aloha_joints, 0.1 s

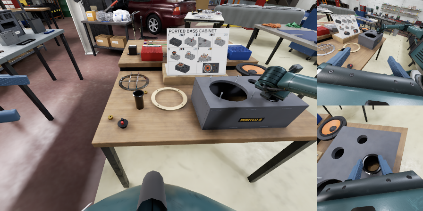R joints 89 63 -100 86 -141 77 95, 562 -538 174, 38 -66 -65, -87 -50 -1, 46. L joints 8 41 44 129 -62 91 -26, 324 280 372, 44 -87 -22, -90 -44 -5, 110. Torso joints 379. Base. Head -2 43. Camera 109 0 533, 74 -3 -67, -4 -100 0
[0.141, 0.714, 0.770, 2.251, -1.085, 1.580, -0.452, 1.00, 1.546, 1.106, -1.753, 1.500, -2.453, 1.340, 1.654, 0.42, 0.379, 0.000, 0.000, 0.000, -0.035, 0.744]

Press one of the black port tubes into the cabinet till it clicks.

[0.143, 0.717, 0.776, 2.249, -1.079, 1.582, -0.449, 1.00, 1.585, 1.128, -1.723, 1.530, -2.396, 1.380, 1.593, 0.78, 0.378, 0.000, 0.000, 0.000, -0.035, 0.744]
